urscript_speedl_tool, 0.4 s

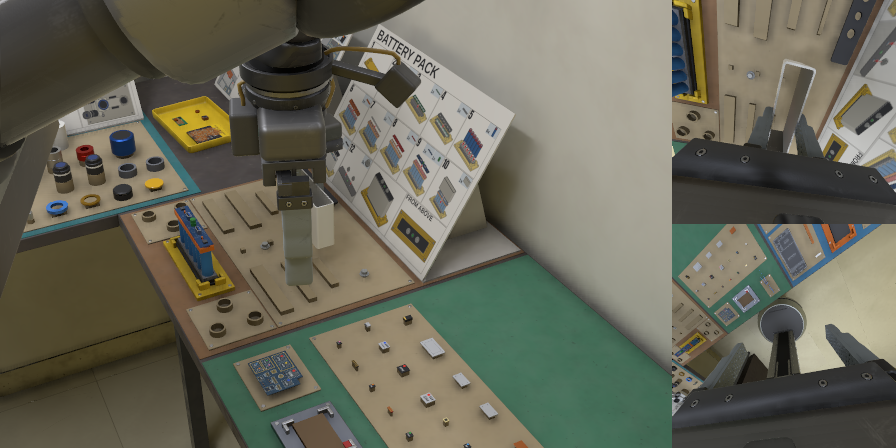R -40 411 616, 0 100 0, 10 0 -99, 110. L -58 761 1248, 0 100 1, 89 -1 45, 31. Base. Camera 868, -1 55 83, 100 1 0

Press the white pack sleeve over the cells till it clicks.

speedl(in_tool([0.000, 0.000, 0.000, 0.00, 0.00, 0.00]), a=5) # right
rq_move(0) # right
speedl(in_tool([0.034, -0.217, -0.087, 0.00, 0.00, 0.00]), a=5) # left
rq_move(253) # left
set_base([0.000, 0.000, 0.000])
